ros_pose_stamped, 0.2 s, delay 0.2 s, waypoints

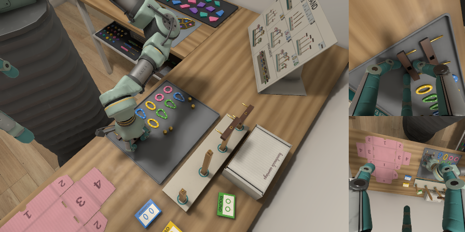R 452 22 436, 0 0 -100, 0 100 0, 142, tips 0 -82 147, 71 41 147, -71 41 147. L 396 206 20, 0 0 -100, -94 -33 0, 31, tips 0 24 146, 20 -12 146, -20 -12 147. Base. Camera 742 191 690, -46 23 -86, 50 87 -3
right_pose: {position: {x: 0.4524, y: 0.0225, z: 0.4356}, orientation: {x: 0.000, y: -1.000, z: 0.001, w: 0.001}}
right_gripper: {position: 0.1421}
right_thumb: {thumb_x: 0.0000, thumb_y: -0.0818, thumb_z: 0.1467}
right_index: {index_x: 0.0707, index_y: 0.0408, index_z: 0.1467}
right_middle: {middle_x: -0.0707, middle_y: 0.0408, middle_z: 0.1467}
left_pose: {position: {x: 0.3958, y: 0.2056, z: 0.0199}, orientation: {x: 0.817, y: -0.577, z: 0.000, w: 0.002}}
left_gripper: {position: 0.0308}
left_thumb: {thumb_x: 0.0000, thumb_y: 0.0236, thumb_z: 0.1464}
left_index: {index_x: 0.0201, index_y: -0.0117, index_z: 0.1460}
left_middle: {middle_x: -0.0202, middle_y: -0.0116, middle_z: 0.1467}
base: {forward: 0.0000, left: 0.0000, turn_left: 0.000}

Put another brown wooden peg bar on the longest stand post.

right_pose: {position: {x: 0.4528, y: 0.0225, z: 0.4355}, orientation: {x: 0.000, y: -1.000, z: 0.001, w: 0.000}}
left_pose: {position: {x: 0.3960, y: 0.2058, z: 0.0203}, orientation: {x: 0.817, y: -0.577, z: -0.002, w: 0.001}}
left_gripper: {position: 0.0084}
left_thumb: {thumb_x: 0.0000, thumb_y: 0.0176, thumb_z: 0.1464}
left_index: {index_x: 0.0151, index_y: -0.0087, index_z: 0.1461}
left_middle: {middle_x: -0.0152, middle_y: -0.0086, middle_z: 0.1467}
base: {forward: 0.0001, left: 0.0001, turn_left: 0.001}
